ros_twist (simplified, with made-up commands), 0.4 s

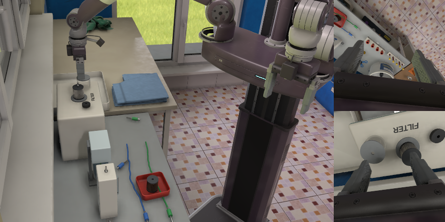R 393 -601 312, 0 0 -100, 54 84 0, 76. L 339 236 546, 0 0 -100, 0 100 0, 94. Base. Camera 1147 528 1019, -63 -54 -55, -68 73 6

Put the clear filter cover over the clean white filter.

right_twist: {linear: {x: -0.056, y: -0.049, z: -0.001}, angular: {x: 0.00, y: 0.00, z: 0.00}}
right_gripper: {position: 0.076}
left_twist: {linear: {x: 0.000, y: -0.001, z: 0.000}, angular: {x: 0.00, y: 0.00, z: 0.00}}
left_gripper: {position: 0.094}
cmd_vel: {linear: {x: 0.000, y: 0.000}, angular: {z: 0.000}}
